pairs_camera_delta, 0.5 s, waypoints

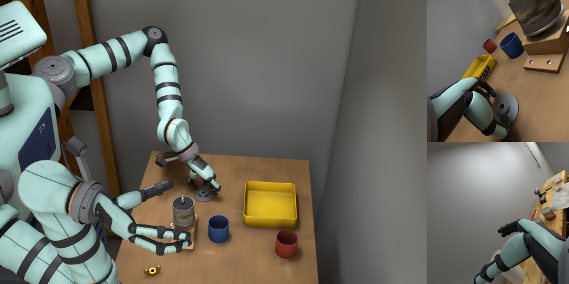R -56 100 699, 95 -13 28, 29 68 -68, 81, tips 13 -10 103, 18 89 104, 3 90 105. L -26 143 1382, 1 79 61, -89 -26 36, 27, tips 13 -12 92, 13 -67 92, 5 -36 57. Base. Camera 965, -1 -79 -61

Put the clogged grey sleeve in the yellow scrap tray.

R: position x=+0 y=+0 z=+0 | L: position x=-40 y=-28 z=-138 rotation rx=-22.7 ry=-19.5 rz=-10.0 grip=+6 thumb thumb_x=-1 thumb_y=+4 thumb_z=+0 index index_x=+0 index_y=-4 index_z=+1 middle middle_x=+0 middle_y=+0 middle_z=+5 | base forward=+0 left=+0 turn_left=+0.0
